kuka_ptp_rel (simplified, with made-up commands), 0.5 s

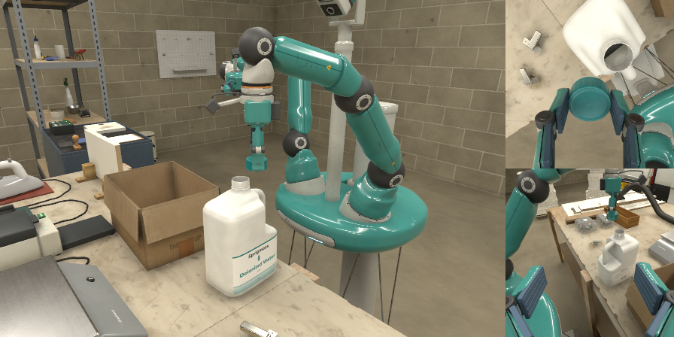R joints 21 -20 119 60 85 77, 327 -162 424, 33 92 -20, 94 -34 -3, 96. L joints -16 37 42 -20 106 157, 547 181 325, 0 1 -100, -56 -83 0, 46. Torso joints 580. Camera 986 749 559, -57 -75 -33, -80 60 0

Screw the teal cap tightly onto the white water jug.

L: PTP_REL {A1 -3.94, A2 2.41, A3 0.47, A4 0.61, A5 -1.21, A6 5.19}
L: GRIP(36.8)
